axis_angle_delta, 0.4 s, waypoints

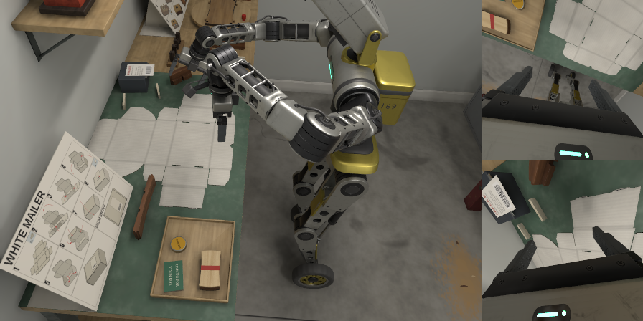R 615 -218 124, 42 1 -91, -91 -1 -42, 110. L 432 224 335, 4 -3 -100, 16 -99 4, 110. Base. Camera 352 977 1082, 1 -64 -77, -100 -6 4

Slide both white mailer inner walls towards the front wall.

right position: 0.0 0.0 0.0; rotation: -0.39 -0.30 0.87 0.2
left position: 6.0 1.0 -7.2; rotation: -0.20 -0.21 0.96 28.6
base: 0.0 0.0 0.0
